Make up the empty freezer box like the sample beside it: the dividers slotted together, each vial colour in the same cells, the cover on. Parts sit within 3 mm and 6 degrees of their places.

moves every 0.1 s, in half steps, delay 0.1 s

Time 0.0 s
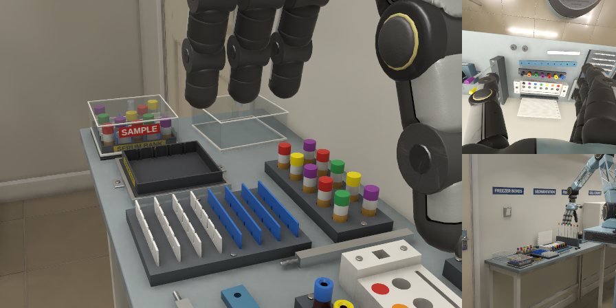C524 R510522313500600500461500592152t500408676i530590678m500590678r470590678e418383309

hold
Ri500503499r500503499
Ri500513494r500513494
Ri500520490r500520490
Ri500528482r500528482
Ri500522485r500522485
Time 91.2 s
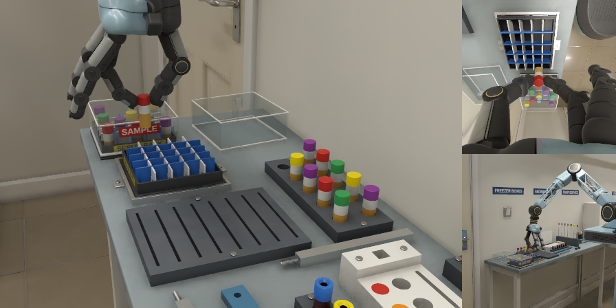C524 R462561443496599513406500467015t500479675i530600674m500517677r470601674e458415348

R480526502498496501500
R493526500498498501500
R498518501
R500510500
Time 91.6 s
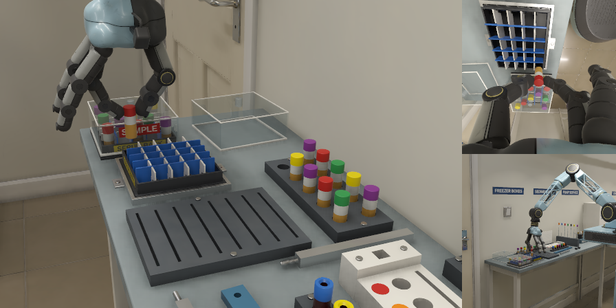C524 R460566444495599513406500465015t500479675i530600674m500517677r470601674e460418352

hold
hold
hold
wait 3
R502504499
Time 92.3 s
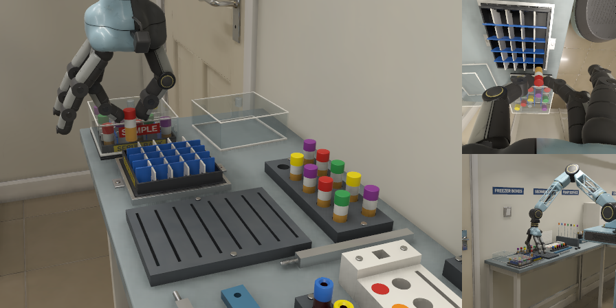C524 R459567444495599513406500465015t500479675i530600674m500517677r470601674e460418352

R502510499
R500512500
R500514500
R500518500
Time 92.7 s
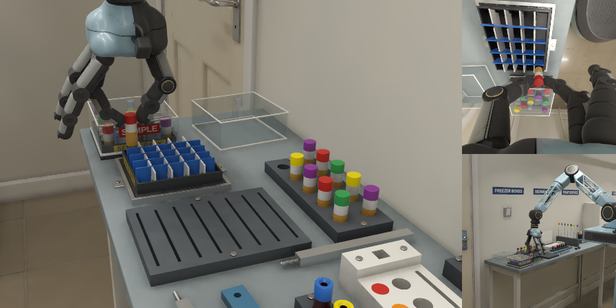C524 R460570444495599512406500465015t500479675i530600674m500517677r470601674e461419353

R500522500
R500524500
R499524498
R500520500
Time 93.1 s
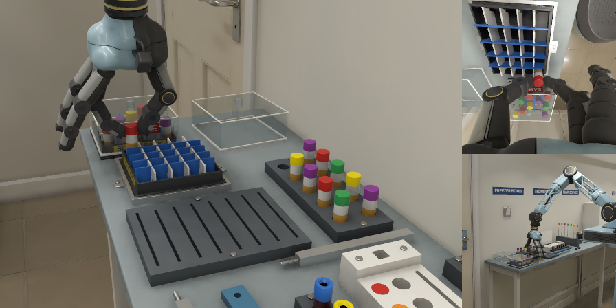C524 R460575444495599513406499465015t500479675i530600674m500517677r470601674e462422355

R500514500
hold
hold
hold
